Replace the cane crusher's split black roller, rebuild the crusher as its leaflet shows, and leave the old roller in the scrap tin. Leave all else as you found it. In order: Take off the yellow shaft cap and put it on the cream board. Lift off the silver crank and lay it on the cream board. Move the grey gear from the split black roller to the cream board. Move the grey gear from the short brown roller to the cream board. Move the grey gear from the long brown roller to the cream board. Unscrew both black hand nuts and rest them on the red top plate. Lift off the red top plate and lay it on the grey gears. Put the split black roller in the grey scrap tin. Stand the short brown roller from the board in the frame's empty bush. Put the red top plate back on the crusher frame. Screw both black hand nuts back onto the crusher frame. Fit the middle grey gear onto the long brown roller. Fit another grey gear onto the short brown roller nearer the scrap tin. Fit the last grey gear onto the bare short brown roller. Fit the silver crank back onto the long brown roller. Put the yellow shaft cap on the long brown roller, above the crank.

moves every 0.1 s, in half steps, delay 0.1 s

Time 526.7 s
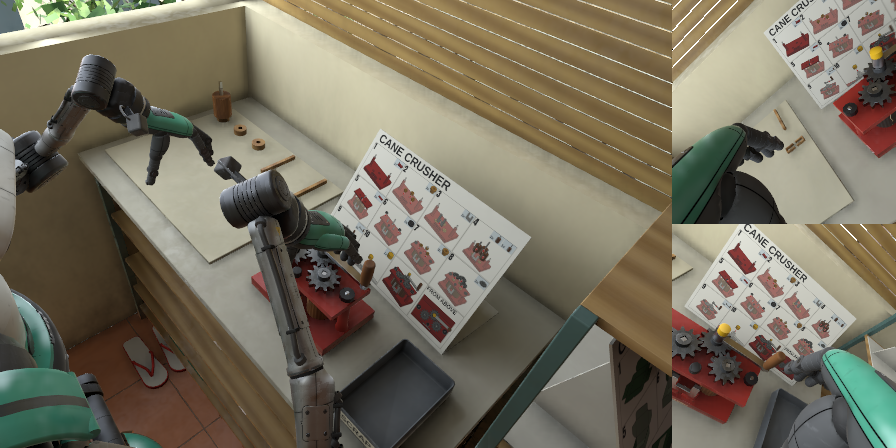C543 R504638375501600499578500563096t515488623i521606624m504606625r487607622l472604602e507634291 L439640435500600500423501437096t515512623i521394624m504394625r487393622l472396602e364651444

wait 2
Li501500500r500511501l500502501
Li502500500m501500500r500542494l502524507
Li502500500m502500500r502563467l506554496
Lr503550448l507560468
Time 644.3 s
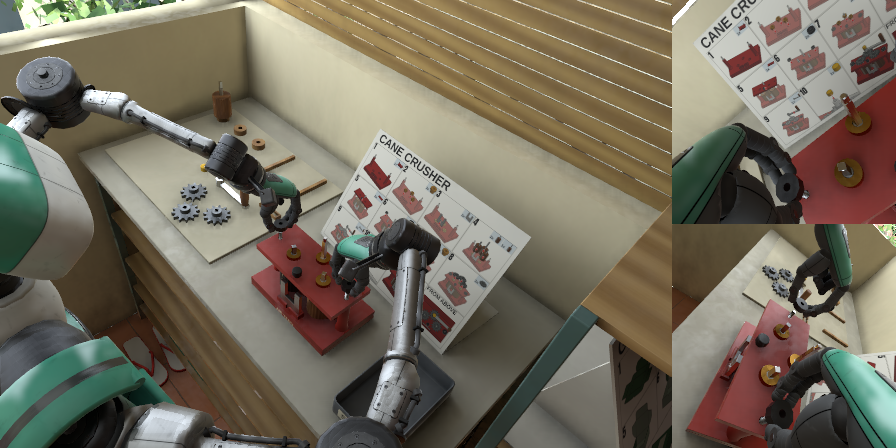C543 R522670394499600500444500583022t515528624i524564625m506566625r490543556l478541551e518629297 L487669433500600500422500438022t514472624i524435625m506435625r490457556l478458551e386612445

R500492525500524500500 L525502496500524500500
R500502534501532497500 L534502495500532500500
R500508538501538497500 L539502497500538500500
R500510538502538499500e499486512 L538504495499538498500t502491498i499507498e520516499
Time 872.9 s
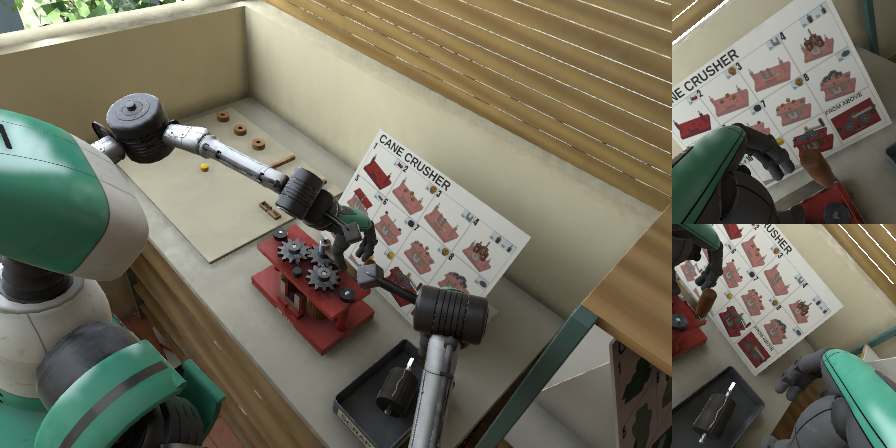C543 R549646349499600500552500585044t515517624i523576626m506577626r490540566l479539559e514638259 L523662404509599494425503434033t515477624i524429625m507429625r490459566l478461559e425620434

hold
hold
L500478500t500504501i500496500m500495501
L497454504
L490434515e488470499
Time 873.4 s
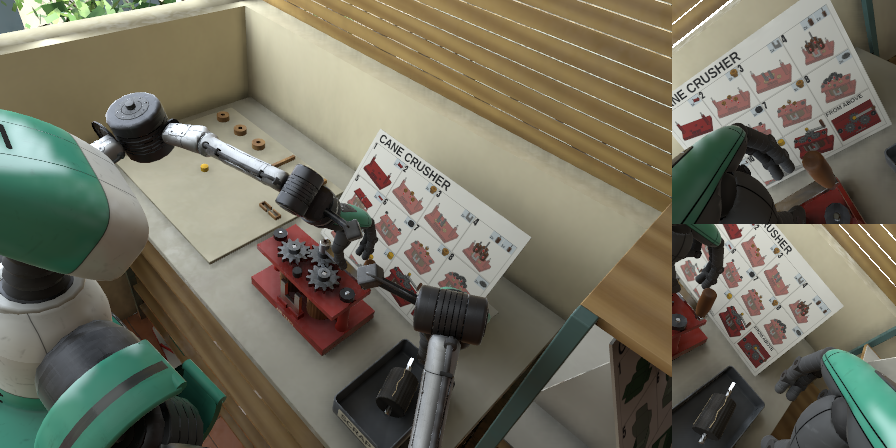C543 R549646349499600500552500585044t515517624i523576626m506577626r490540566l479539559e514638259 L523660404509599494425503434035t515478624i524428625m507428625r490459566l478461559e425619434

L475436529e474470511
L456466553501498502500i500499500e453484532
L440510571501496502500
L432536581501496502500
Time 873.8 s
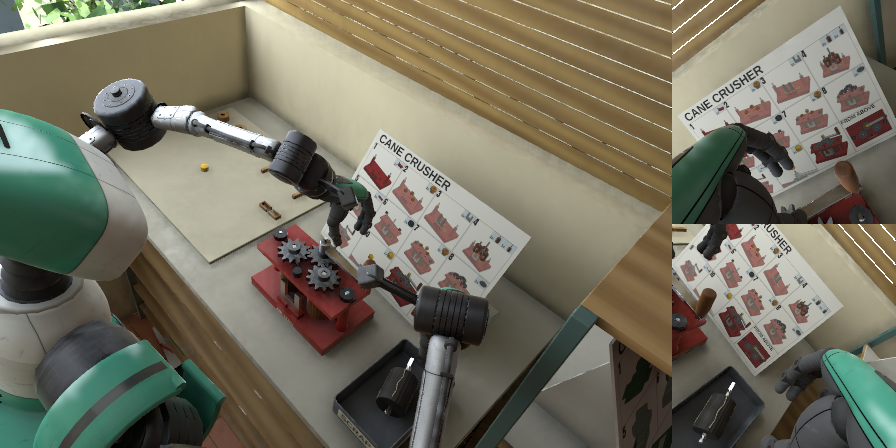C543 R549646349499600500552500585044t515517624i523576626m506577626r490540566l479539559e514638259 L519649410509599494425503434041t515481625i524425625m507424626r490459566l479461559e420614436

L431540582499496503500
L431538582500496504500e422520544
L431536582502496504500
L431534582502496504500
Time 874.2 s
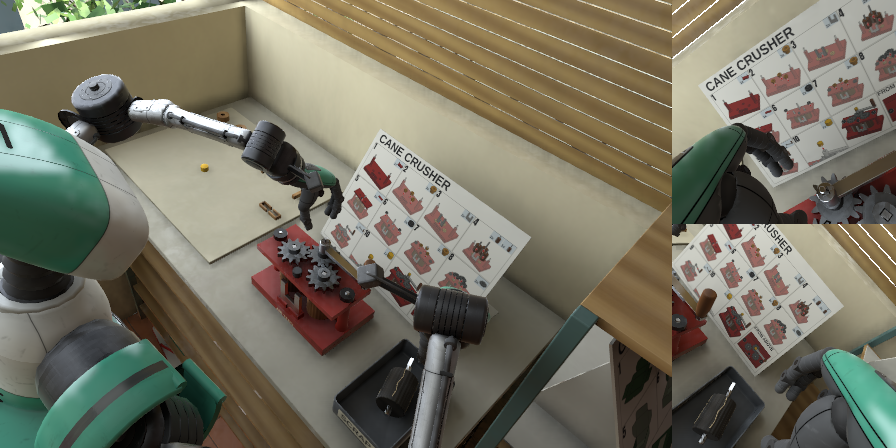C543 R549646349499600500552500585044t515517624i523576626m506577626r490540566l479539559e514638259 L505656427508600495427503432042t515481625i524425625m507424626r490459566l479461559e405619447

L431536582499496503500
L431534582499496503500e418522521
L431534582501496502500e417520515
L431532582502494504500e423520509
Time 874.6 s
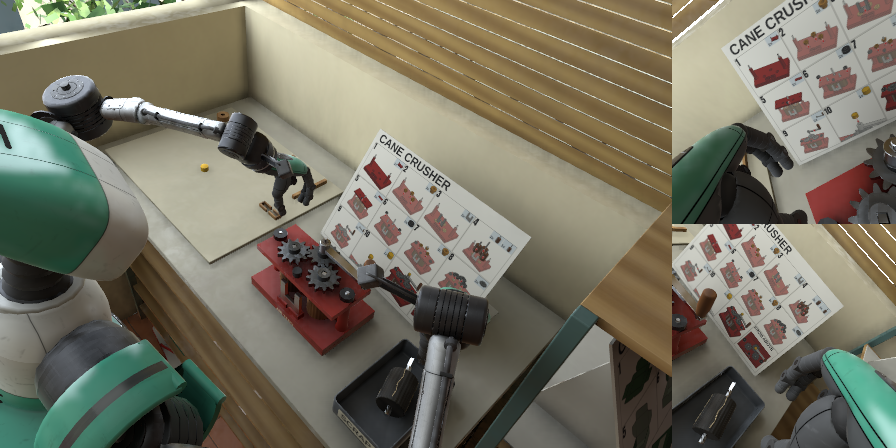C543 R549646349499600500552500585044t515517624i523576626m506577626r490540566l479539559e514638259 L491663444507600496429502430042t515481625i524425625m507424626r490459566l479461559e388624453

L431532582e423522505
L431536582501496502500e426524501
L432534584501496502500e428524498
L431534582501496502500e435522494
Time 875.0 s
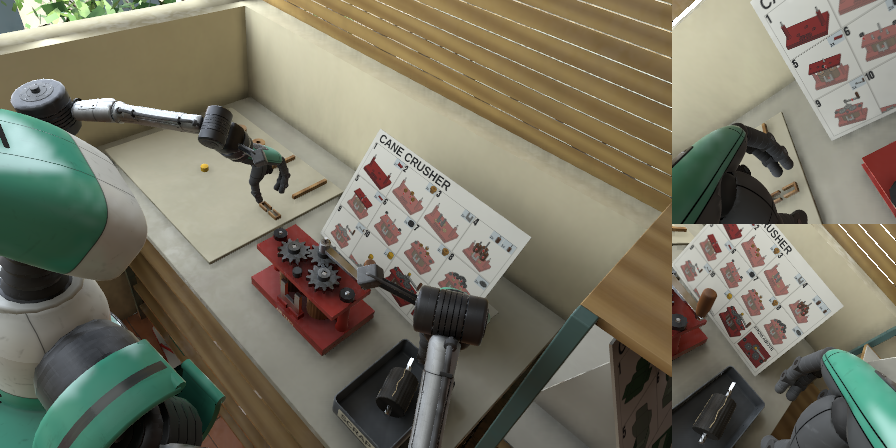C543 R549646349499600500552500585044t515517624i523576626m506577626r490540566l479539559e514638258 L477670461506600497431502428042t515481625i524425625m507424626r490459566l479461559e372629454

L431532582501496502500e438516490
L431532582501496502500
L431534582501494502500
L432534584502494504500
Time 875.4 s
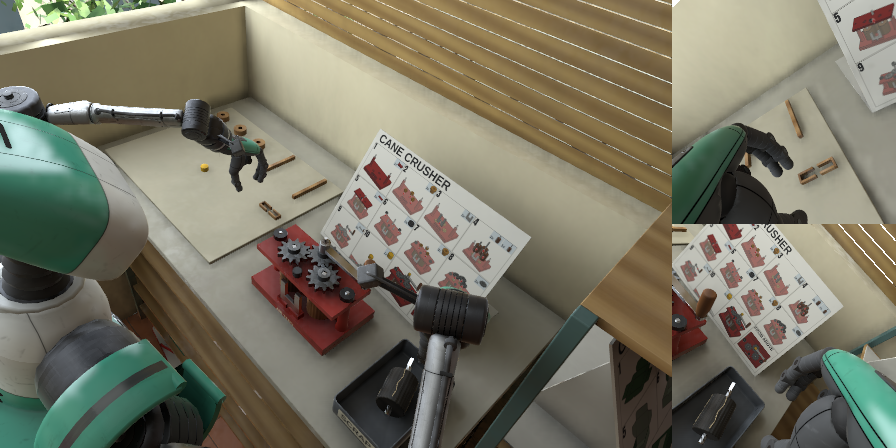C543 R549646349499600500552500585044t515517624i523576626m506577626r490540566l479539559e514638259 L461678480504600498433501425042t515481625i524425625m507424626r490459566l479461559e356634452

L432534584
L432534584501496502500
L431534582501496502500
L431532582501496502500e474504489
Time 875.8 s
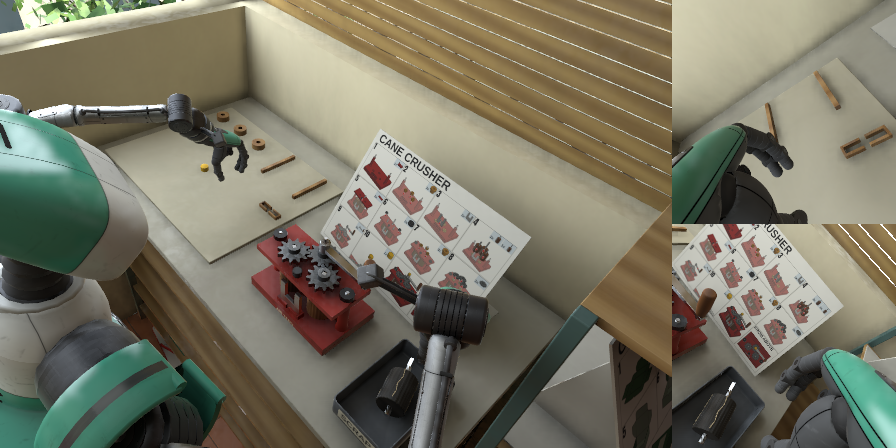C543 R549646349499600500552500585044t515517624i523576626m506577626r490540566l479539559e514638259 L449684495503600498435500424042t515481625i524425625m507424626r490459566l479461559e350636450

L431532582501496502500
L433532583503494501500
L437532577
L449524561503496501500
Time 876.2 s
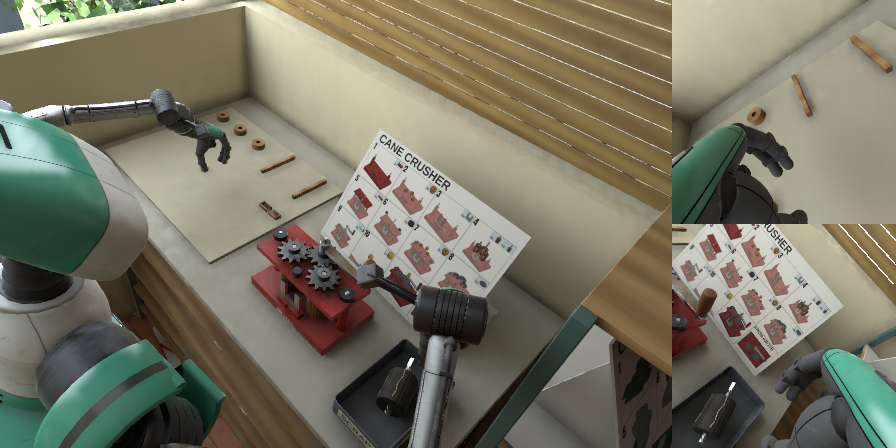C543 R549646349499600500552500585044t515517624i523576626m506577626r490540566l479539559e514638259 L434692514501600499438500421042t515481625i524425625m507424626r490459566l478461559e346638448

L463516545
L481508524501498502500
hold
hold
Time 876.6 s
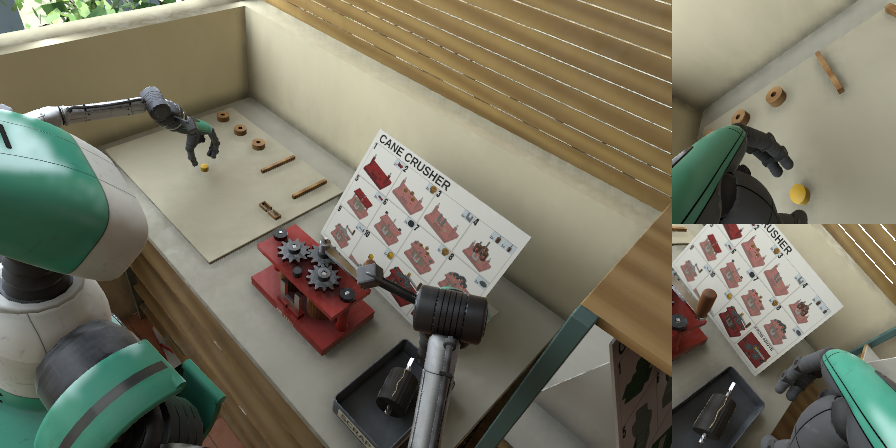C543 R549646349499600500552500585044t515517624i523576626m506577626r490540566l479539559e514638259 L427695521501600499439500421042t515481625i524425625m507424626r490459566l478461559e346639448

hold
hold
L499520507t500496500i500503500m499504500
L499540514t500494500i500505500m499506500
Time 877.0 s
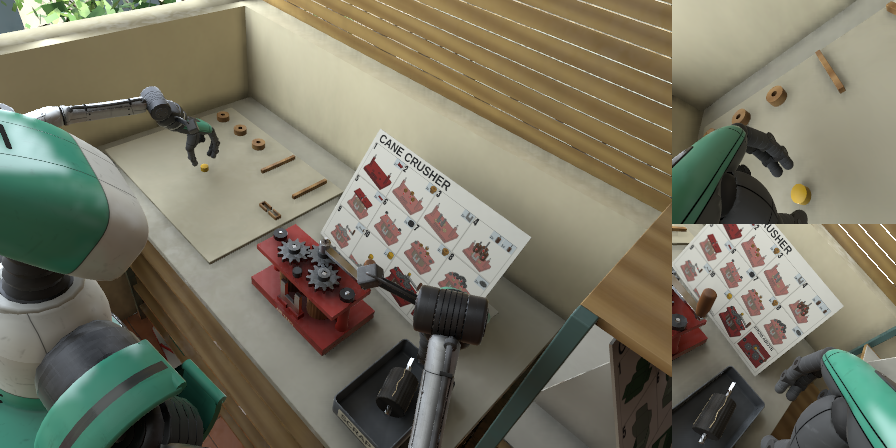C543 R549646349499600500552500585044t515517624i523576626m506577626r490540566l479539559e514638259 L427695521500600499439500420042t515481625i524425625m507424626r490459566l479461559e347639448

L498552513t500494500i500505500m500506500
L498544505t500498499i500501500m500501499
L499528498t500492498i500504499m500504498r500500499
L498514496t501485496i499506498m500507498r500500497l501500498
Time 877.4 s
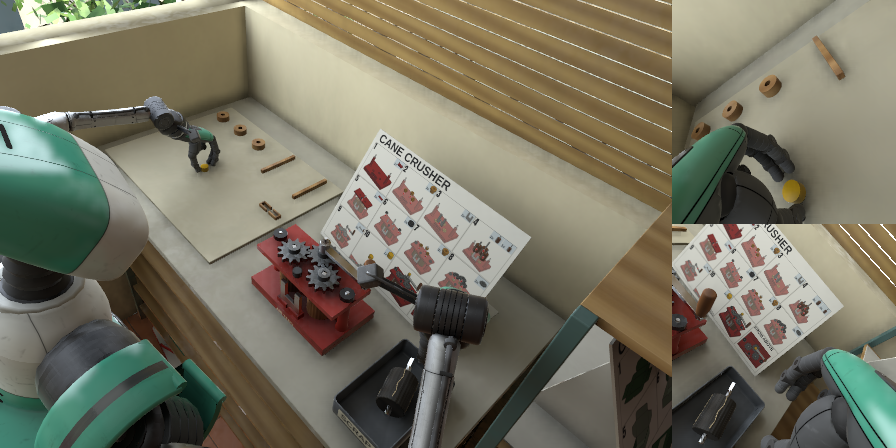C543 R549646349499600500552500585044t515517624i523576626m506577626r490540566l479539559e514638259 L427703524501600500439500420030t515476624i523430625m506431625r490459566l479461559e349641449

Lt502477494i499511498m500511497
Lt502481494i499511498m500509497r500500497l501499497
Lt501491497i499508499m500505499r500500497
L496510497t500494498i500506499m500503499l501500498
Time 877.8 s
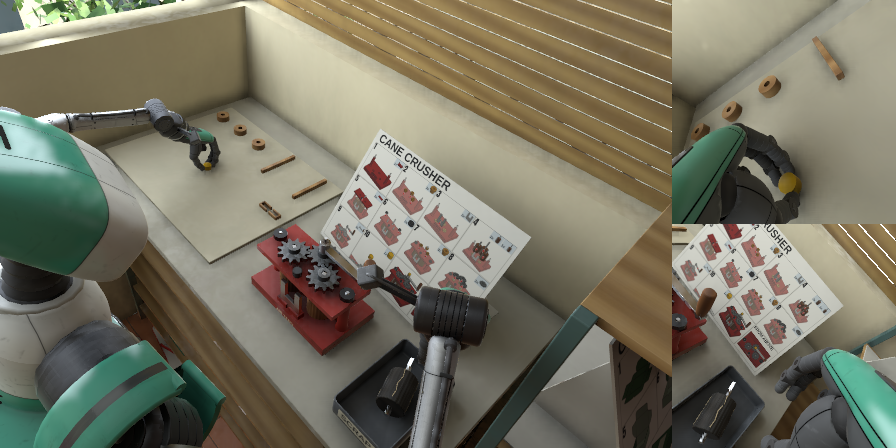C543 R549646349499600500552500585044t515517624i523576626m506577626r490540566l479539559e514638259 L427704524501600500439501420013t516464622i523433624m506437623r490459563l479461557e349641449

L496504497t501491497i499508498m500504499r500500497l500500498
L497502499t501490497i499509498l500500498
Lt501488496i499510498m499506498r500499497l500500498
Lr500499497l500499498
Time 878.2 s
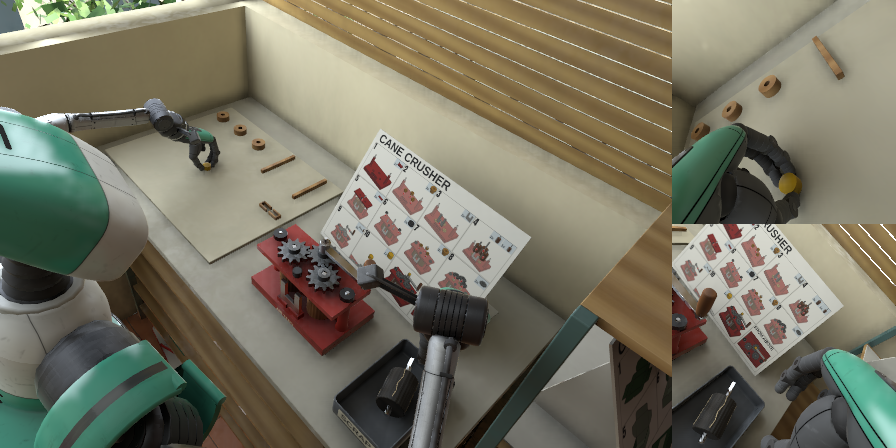C543 R549646349499600500552500585044t515517624i523576626m506577626r490540566l479539559e514638259 L427704524501600500439501420013t516464622i523434624m506438624r490459560l479460554e349641449

Lt501487496l500499498
Li498510497r500499498
Ll500499499
L499498498
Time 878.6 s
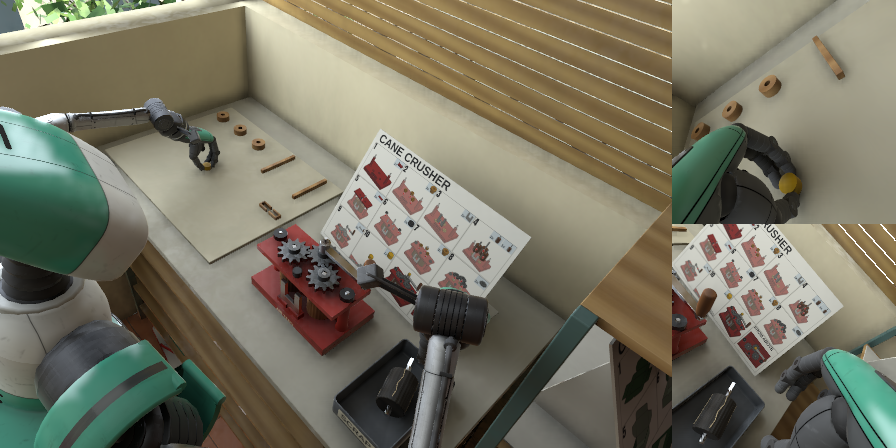C543 R549646349499600500552500585044t515517624i523576626m506577626r490540566l479539559e514638259 L427703524501600500439501420012t515464622i524434625m505439623r490458557l478459552e349641449

L497488499
L497474499t502490497i499509498m501504499r500499499e497486499
L500458500t501493498i499508499m501502500
L502460499
